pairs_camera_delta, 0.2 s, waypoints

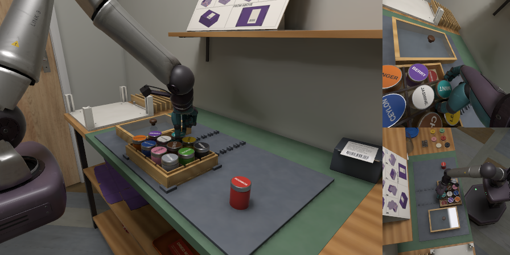R -38 29 796, -2 94 35, 9 -35 93, 69, tips 16 4 125, 24 88 126, 7 88 125, -10 40 60, -22 40 54. Base. Camera 394, -1 -93 -37

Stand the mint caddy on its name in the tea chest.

position x=+0 y=+0 z=+0 grip=+1 thumb thumb_x=-1 thumb_y=+1 thumb_z=+0 index index_x=+0 index_y=+1 index_z=+0 middle middle_x=+0 middle_y=+1 middle_z=+0 ring ring_x=+0 ring_y=+0 ring_z=+3 little little_x=+1 little_y=-1 little_z=+4 | base forward=+0 left=+0 turn_left=+0.0
